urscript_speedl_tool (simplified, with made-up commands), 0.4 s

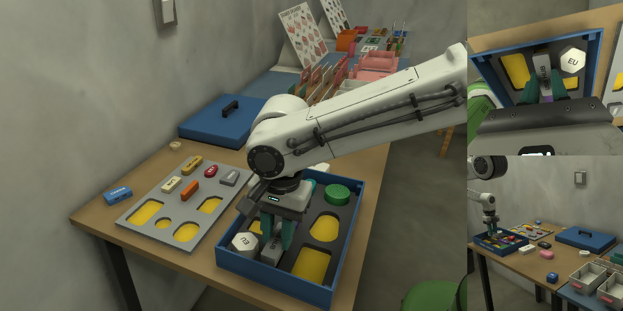R 59 432 418, -1 100 0, -89 -1 46, 26. Base. Camera 488, -2 52 85, 100 5 0

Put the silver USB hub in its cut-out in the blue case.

speedl(in_tool([0.002, 0.002, 0.048, 0.00, 0.00, 0.00]), a=5)
rq_move(211)
set_base([0.000, 0.000, 0.000])
